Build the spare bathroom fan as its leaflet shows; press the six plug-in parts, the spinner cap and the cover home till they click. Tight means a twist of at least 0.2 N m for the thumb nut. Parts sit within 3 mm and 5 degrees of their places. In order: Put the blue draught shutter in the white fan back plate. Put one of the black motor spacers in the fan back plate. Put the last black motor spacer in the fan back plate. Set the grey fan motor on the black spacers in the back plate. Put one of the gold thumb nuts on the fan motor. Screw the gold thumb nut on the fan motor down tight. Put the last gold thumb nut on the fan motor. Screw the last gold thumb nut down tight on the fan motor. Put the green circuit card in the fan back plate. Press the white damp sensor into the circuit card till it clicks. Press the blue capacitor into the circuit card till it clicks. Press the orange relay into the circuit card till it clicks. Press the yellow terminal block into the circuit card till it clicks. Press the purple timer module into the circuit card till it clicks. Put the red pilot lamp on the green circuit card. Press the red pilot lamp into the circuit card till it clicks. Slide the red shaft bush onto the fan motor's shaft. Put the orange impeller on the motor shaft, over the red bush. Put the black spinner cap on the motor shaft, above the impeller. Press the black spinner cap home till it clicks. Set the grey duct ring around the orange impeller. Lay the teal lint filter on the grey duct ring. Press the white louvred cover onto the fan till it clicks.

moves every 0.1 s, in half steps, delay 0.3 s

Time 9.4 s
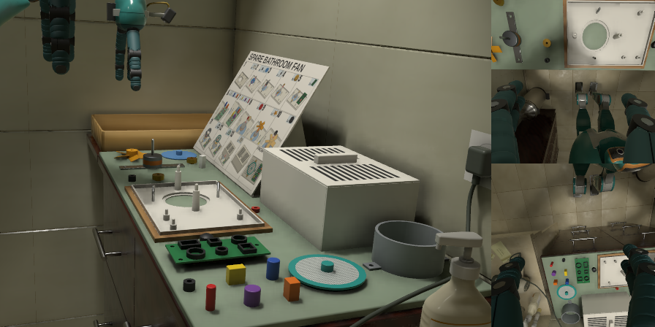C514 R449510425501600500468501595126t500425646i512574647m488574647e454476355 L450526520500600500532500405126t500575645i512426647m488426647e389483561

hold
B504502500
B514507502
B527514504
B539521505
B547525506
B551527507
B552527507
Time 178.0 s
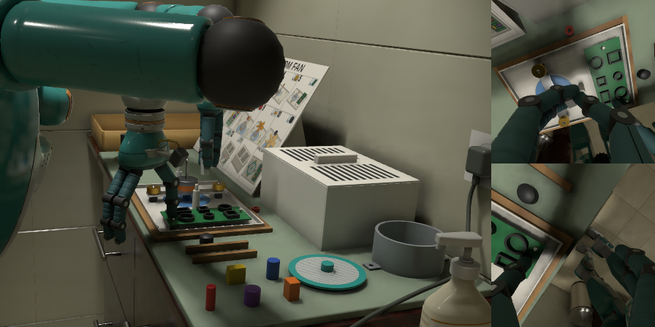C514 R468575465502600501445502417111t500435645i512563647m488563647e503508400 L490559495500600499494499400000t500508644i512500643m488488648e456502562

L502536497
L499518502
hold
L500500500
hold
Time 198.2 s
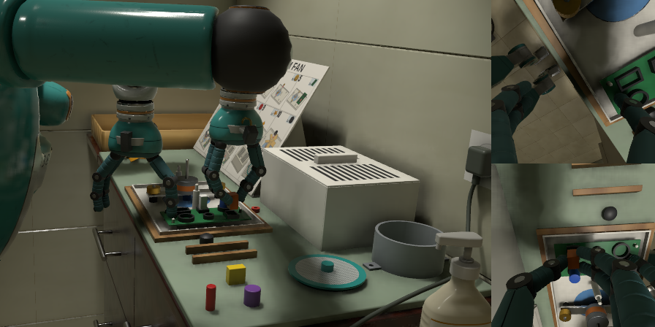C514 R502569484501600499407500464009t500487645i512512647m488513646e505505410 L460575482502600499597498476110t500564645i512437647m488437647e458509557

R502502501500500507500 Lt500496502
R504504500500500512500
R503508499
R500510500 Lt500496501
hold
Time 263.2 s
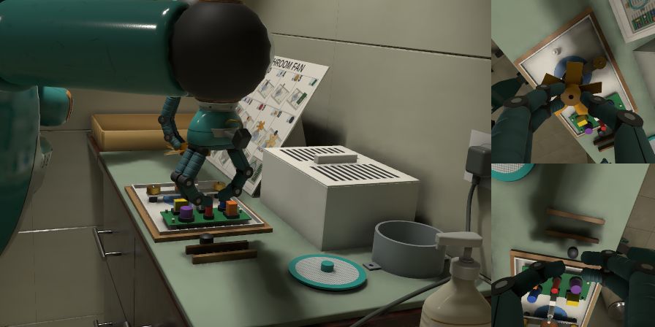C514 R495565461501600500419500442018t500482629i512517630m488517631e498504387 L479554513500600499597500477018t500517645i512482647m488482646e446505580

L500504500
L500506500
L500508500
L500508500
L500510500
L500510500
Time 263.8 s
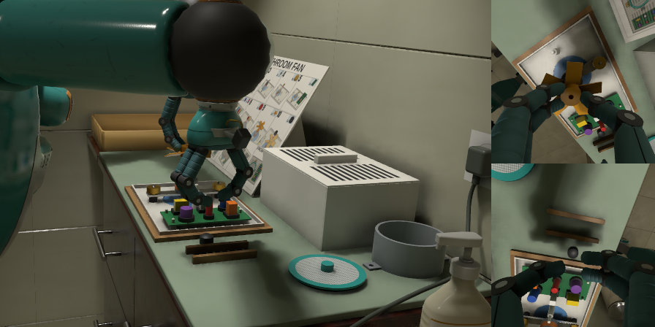C514 R495565461501600500418500442018t500482629i512517630m488517631e498504387 L479555513500600499597500477018t500517645i512482647m488482646e446506580

L500510500
L500510500
L500512500
L500512500
L500510500
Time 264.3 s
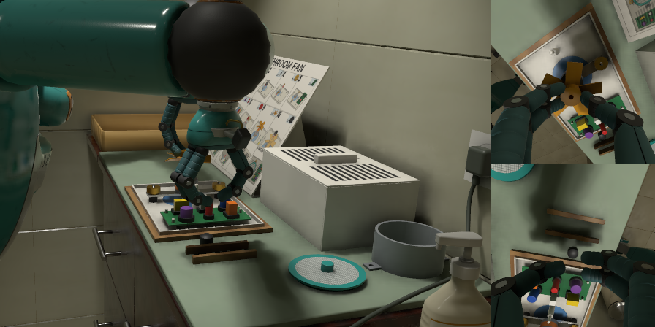C514 R495565461501600500418500442018t500482629i512517630m488517631e498504387 L479557513500600499597500477018t500517645i512482647m488482646e446508580

L500510500
L500510500
L500510500
L500510500
L500510500
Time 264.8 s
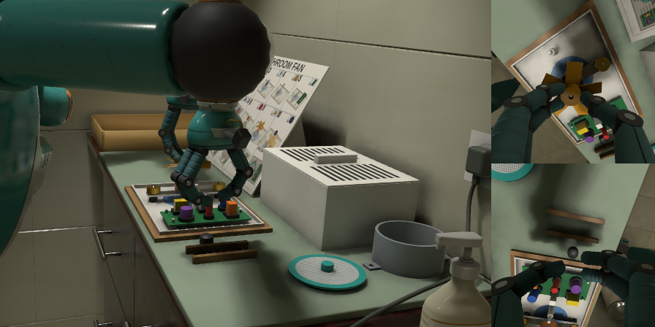C514 R495565461501600500418500442018t500482629i512517630m488517631e498504387 L479560513500600499597500477018t500517645i512482647m488482646e446509580

L500510500
L500508500
hold
hold
hold
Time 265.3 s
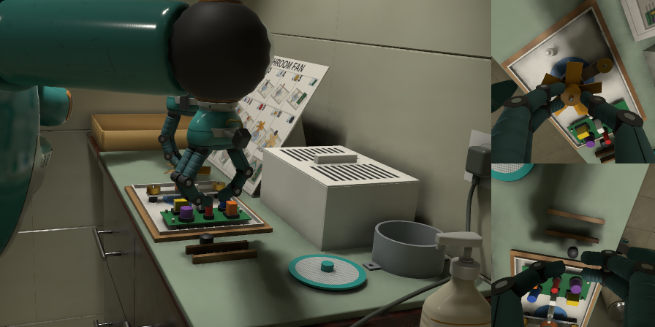C514 R495565461501600500418500442018t500482629i512517630m488517631e498504387 L479563513500600499597500477018t500517645i512482647m488482646e445511580

Rt500498503i500502503m500502502
Rt500486512i500514512m500514511
Rt500466518i500534518m500535517
Rt500452514i500544514m500545514
Rt500457505i500539506m500540506
Rt500472498
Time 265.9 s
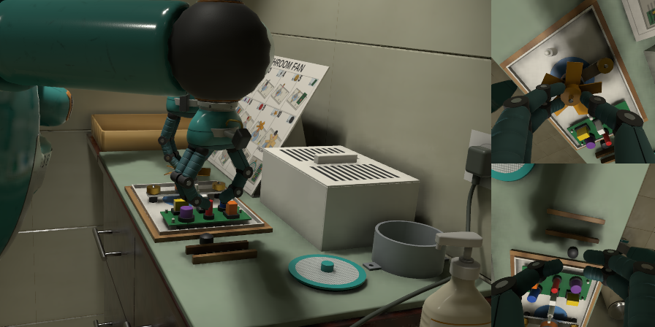C514 R495565461501600500418500442060t500461645i512538646m488538645e498504387 L479563513500600499597500477018t500517645i512482647m488482646e445511580

Ri500515498m500514498
hold
hold
R496514507t500509500i500492499m500492499 Lt500496499i500504499m500503499
R494530515t500513500i500488500m500488500 Lt500501500i500501500m500501500
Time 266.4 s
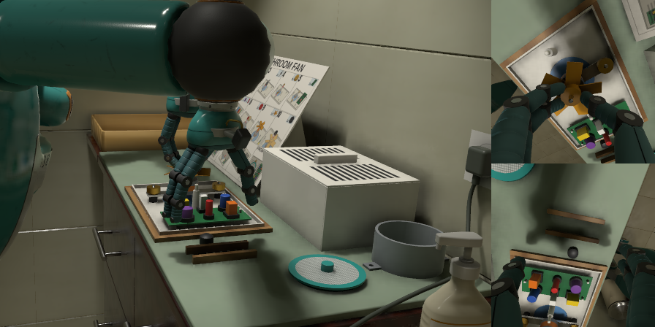C514 R495565461501600500418500442126t500425646i512574647m488573647e498504387 L479563513500600499597500477018t500517645i512482647m488482646e445511580

R492534518498500499500 Lt500502500i500498500m500498500
R494528515t500509499i500490499m500490499 Lt500502500i500497500m500497500
R497516510t500506499i500490499m500490499 Lt500503500i500496500m500496500
Rt500506500i500489500m500489500 L500498500t500506500i500494500m500494500
Rt500506500i500488500m500488500 L499480502i500496500m500496500
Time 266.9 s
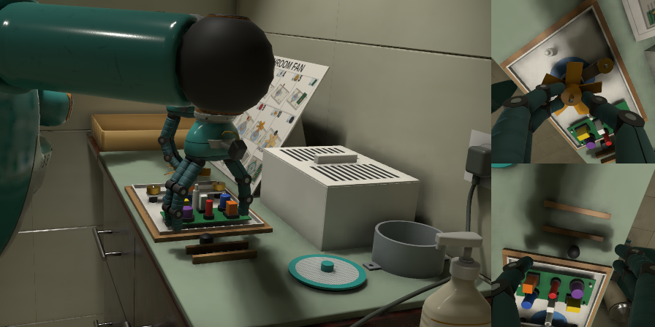C514 R493571465501600499419500442106t500438646i512561647m488561647e500508391 L479563513500600499597500477022t500520646i512480647m488480647e445511580

Rt500507500i500488500m500488500 L497462510m500498500
Rt500507500i500488500m500488500 L486464536
Rt500508500i500488500m500488500 L474480566
Rt500508500i500488500m500488500 L467500585
Rt500509500i500488500m500488500 L465512588
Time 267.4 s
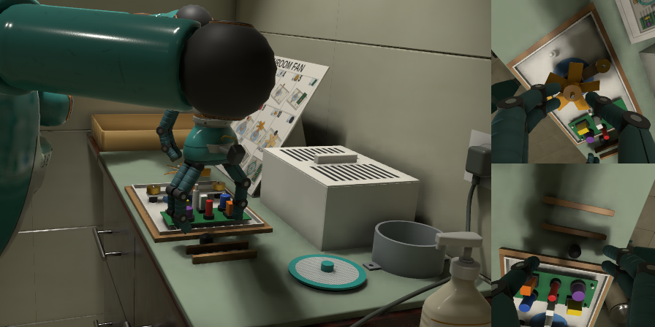C514 R493572465501600499418500442076t500449645i512542647m488542647e500509391 L477557518500600499597500477033t500526646i512475647m488475647e443507583

Rt500509500i500488500m500488500 L465520588
Rt500510500i500490500m500494500 L465520588
Rt500512500i500495500m500495500 L465520588
Rt500512500i500496500m500496500 L465518588
Rt500512500 L466518584e415482536
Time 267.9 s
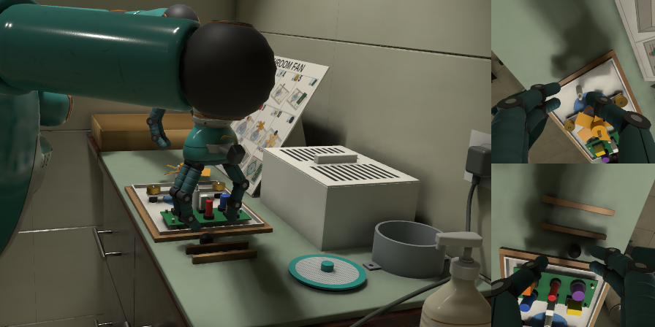C514 R493572465501600499418500442049t500461645i512527647m488527647e500509391 L469560539500600499597499477033t500526646i512475647m488475647e424508599

Rt500502499i500496499m500496499 L469516579
Rt500502500i500499500m500499500 L476514562
Rt500502500i500499500m500498500 L482512543
Rt500506499i500497499m500497499 L492504521
Rt500500501i500501500m500500501
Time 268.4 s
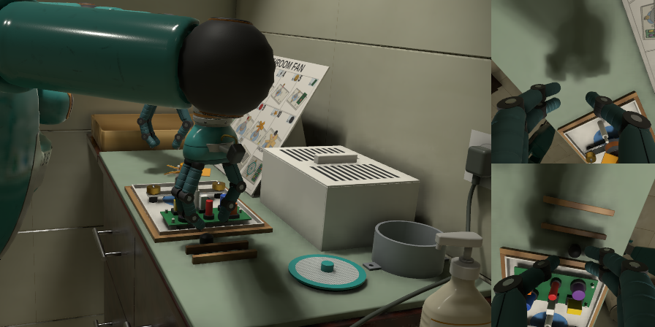C514 R493572465501600499418500442033t500472645i512522646m488523646e500508391 L461565560500600499597499477033t500526646i512475647m488475647e403504608

Rt500501500m500501500
hold
R500502500t500501500m500501500
R501514498
R502528497
R501534498 L500500500
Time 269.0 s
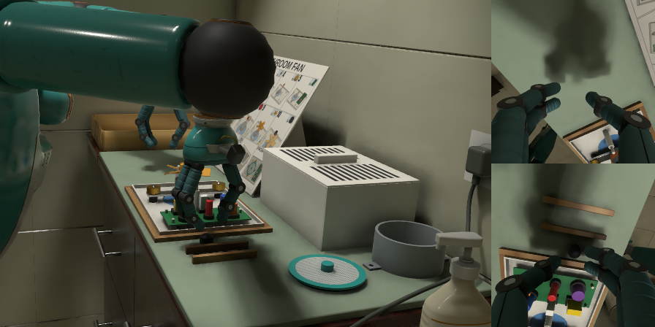C514 R493572465501600499418500442030t500476645i512523646m488523647e500508391 L460565563500600499597500477033t500526646i512475647m488475647e400504609

R500530500
R500516500
hold
hold
Rt500504500i500496500m500496500
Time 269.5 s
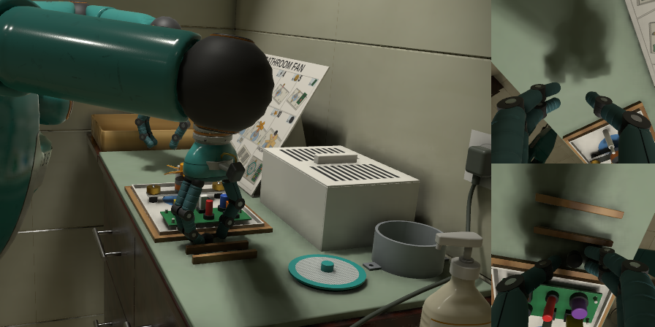C514 R494579465501600499419500442030t500476645i512523646m488523647e499512391 L460565563500600499597500477033t500526646i512475647m488475647e400504609

Rt500505500m500495500
Rt500505500i500495500m500495500
Rt500505500i500495500m500495500
Rt500505500i500496500m500495500
Rt500505500i500495500m500495500
Rt500500499i500495500m500499500
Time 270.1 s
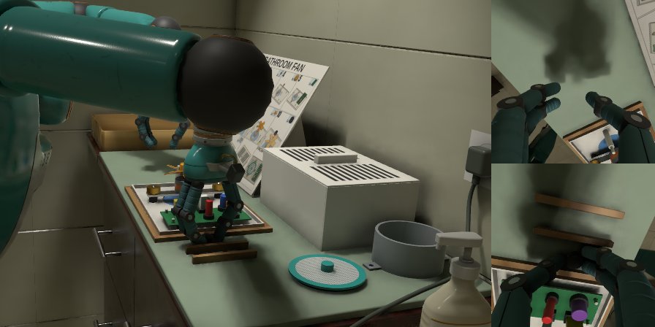C514 R494579465501600499418500442019t500482645i512518646m488517647e499512391 L460565563500600499597500477033t500526646i512475647m488475647e400504609

Rt500499499
R500502500i500495500m500500499
Ri500495500
Ri500499500m500499500
Rt500504499i500498499m500496499
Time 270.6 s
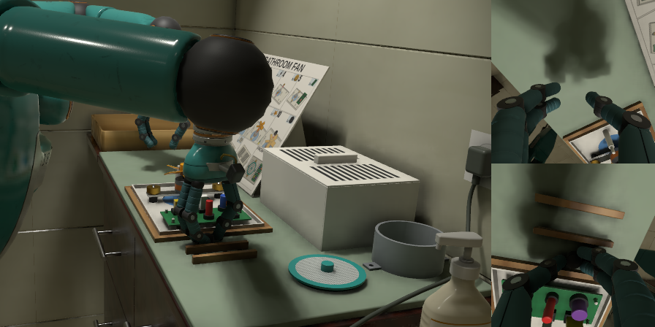C514 R494579465501600499418500442016t500482645i512512647m488516647e499512391 L460565563500600499597500477033t500526646i512475647m488475647e400504609

Rt500507498i500496498m500493498
Rt500507498
R500496500t500508497i500495498m500494498
R500476500m500494498
R499450502t500508497i500494498m500493498
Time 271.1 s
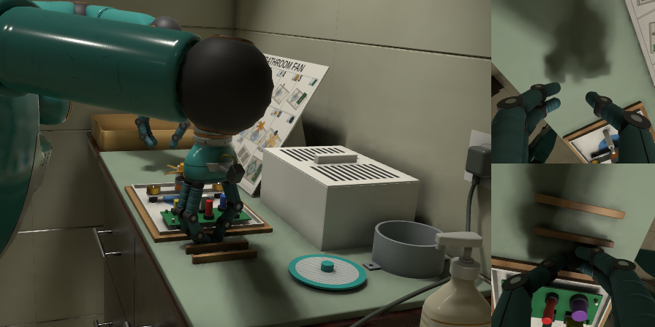C514 R494579465501600499418500442013t500483645i512511646m488515646e499512391 L460565563500600499597500477033t500526646i512475647m488475647e400504609

R495428516
R490418533
R483434562
R476458586499500502500e525484593
R474474598
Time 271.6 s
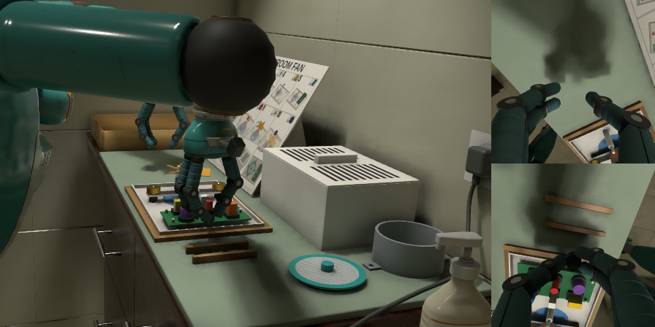C514 R493565468501600499418501442012t500483645i512510646m488515647e501506394 L460565563500600499597500477033t500526646i512475647m488475647e400504609

R472480601
R472482601
R472484601
R473484600
R475486592
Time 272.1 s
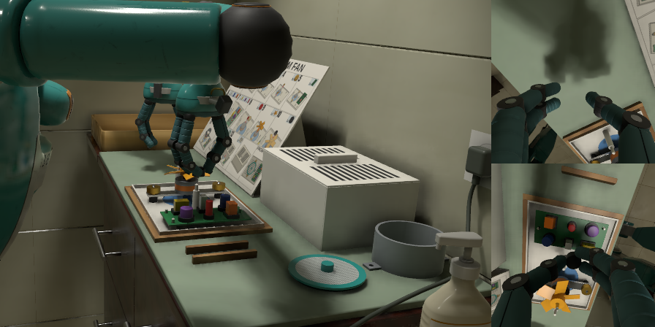C514 R486557493501600498419500442012t500483645i512510646m488515647e505504422 L460565563500600499597500477033t500526646i512475647m488475647e400504609

R481498565
R490510538
R495510516e496500514
Re500496500
hold
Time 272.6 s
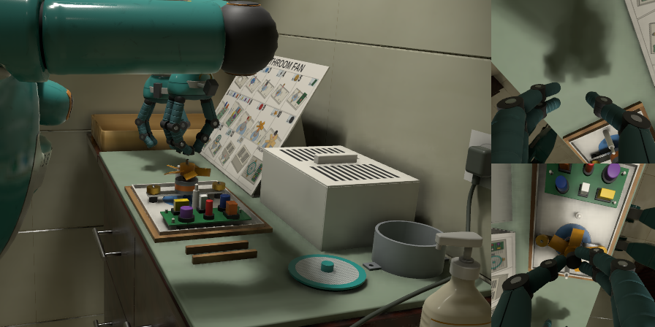C514 R480555513501600498418500442012t500483645i512510646m488515647e502503443 L460565563500600499597500477033t500526646i512475647m488475647e400504609

R500500500502500501500
hold
R501504498
R499506497
R499506497
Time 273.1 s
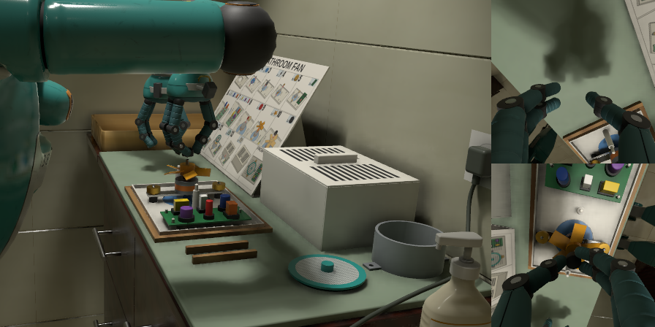C514 R480556514501600499418500442012t500483645i512510646m488515647e502503443 L460565563500600499597500477033t500526646i512475647m488475647e400504609

R501504498
R500506500
R500510500
R500512500
R500512500
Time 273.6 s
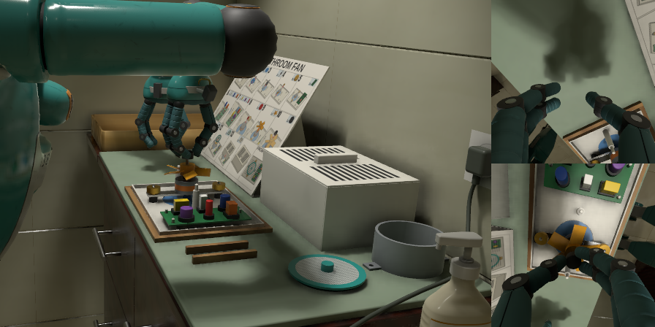C514 R480557513500600499418500442012t500483645i512510646m488515647e502504442 L460565563500600499597500477033t500526646i512475647m488475647e400504609

R500508500
hold
hold
hold
R499504502
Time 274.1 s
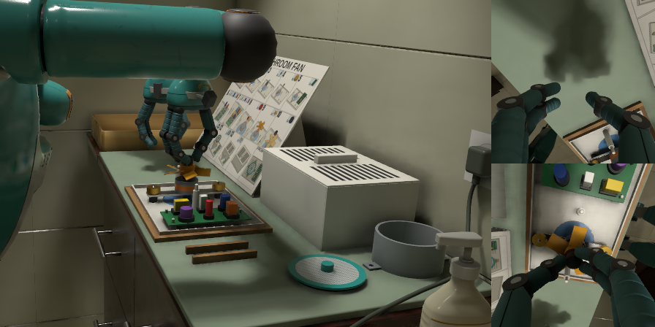C514 R480560513500600499418500442012t500483645i512510646m488515647e502505442 L460565563500600499597500477033t500526646i512475647m488475647e400504609

R499508502
R500512500m500492497
R500514500t500509497i500493497m500491496
R500514500t500510497m500490496
Rt500511496i500493497
hold
